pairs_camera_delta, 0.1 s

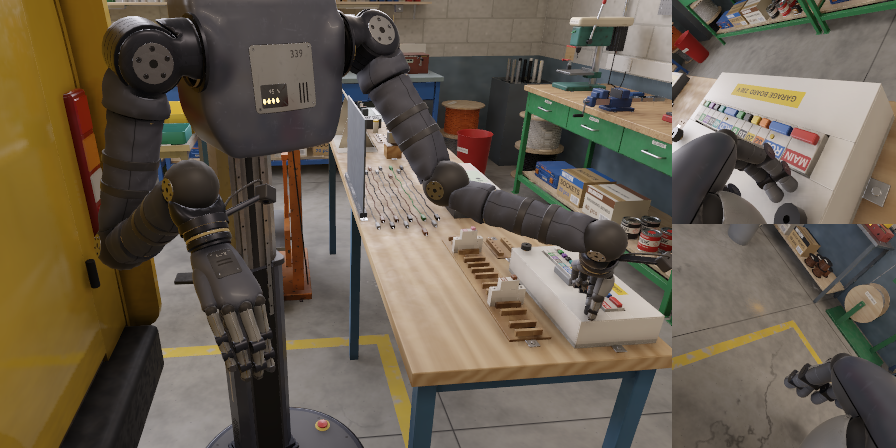R -123 159 673, 0 91 41, 56 34 -75, 96, tips 15 -12 123, 21 106 124, 4 106 125, -13 107 122, -28 104 102. L 528 172 1015, 0 91 41, -47 36 -80, 35, tips 14 -22 124, 24 -72 126, 7 -72 125, -10 -41 66, -21 -39 60. Base. Camera 664, 0 -91 -41

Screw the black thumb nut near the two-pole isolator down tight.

R: position x=+0 y=+0 z=+0 thumb thumb_x=+0 thumb_y=+0 thumb_z=+0 | L: position x=-2 y=+1 z=-1 rotation rx=+0.4 ry=-18.8 rz=-8.2 grip=-1 thumb thumb_x=+0 thumb_y=-1 thumb_z=+0 middle middle_x=+0 middle_y=+0 middle_z=+0 ring ring_x=+0 ring_y=+1 ring_z=-1 little little_x=+0 little_y=+0 little_z=+0 | base forward=+0 left=+0 turn_left=+0.0
